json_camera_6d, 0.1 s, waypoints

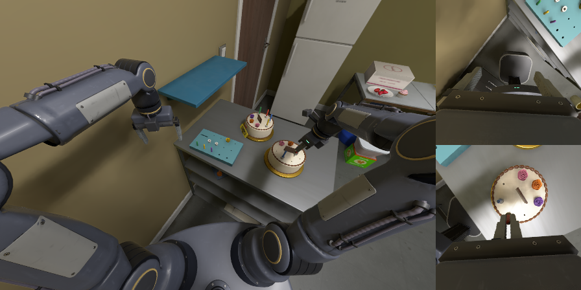R 364 15 648, -12 49 86, 83 -43 36, 7. L -197 -24 521, 0 64 77, 99 -10 9, 110. Base. Camera 694, 0 -64 -77
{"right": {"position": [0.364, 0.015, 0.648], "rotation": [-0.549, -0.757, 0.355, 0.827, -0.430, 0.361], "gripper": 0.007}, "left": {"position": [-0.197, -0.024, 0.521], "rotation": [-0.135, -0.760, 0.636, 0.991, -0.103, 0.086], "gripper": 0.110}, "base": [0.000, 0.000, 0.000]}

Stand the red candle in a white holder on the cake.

{"right": {"position": [0.370, 0.033, 0.666], "rotation": [-0.551, -0.748, 0.370, 0.828, -0.434, 0.355], "gripper": 0.000}, "left": {"position": [-0.197, -0.024, 0.521], "rotation": [-0.135, -0.760, 0.636, 0.991, -0.104, 0.086], "gripper": 0.110}, "base": [0.000, 0.000, 0.000]}
